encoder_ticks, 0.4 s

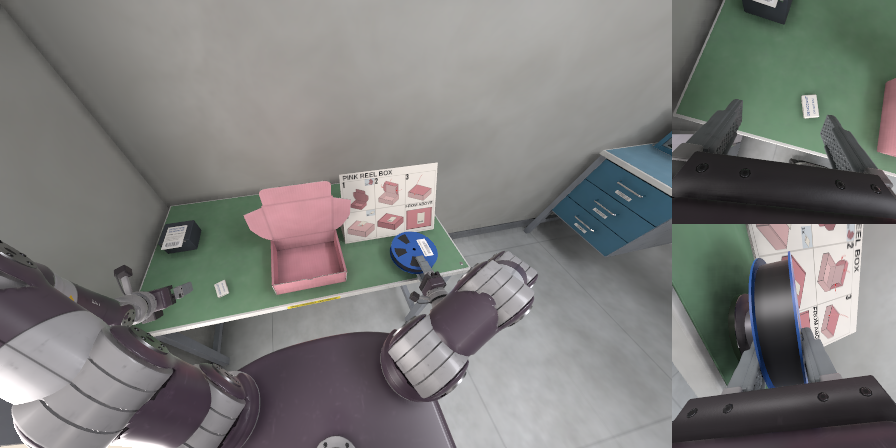R joints 67 68 41 86 -67 -91 77, 381 -421 56, 100 0 -7, 7 0 100, 41. L joints 47 17 22 128 125 29 17, 377 402 189, 61 8 -79, 12 -99 -1, 94. Torso joints 805. Base. Head -12 50. Camera 17 -16 816, 63 -13 -77, -21 -98 0
2812,2819,2515,3022,1286,1008,2921,41,2588,2242,2294,3509,3469,2378,2242,94,805,0,0,2048,1911,2617

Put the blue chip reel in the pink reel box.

2811,2750,2525,3083,1289,1011,2919,30,2589,2242,2294,3508,3468,2379,2242,94,805,0,0,2048,1913,2617
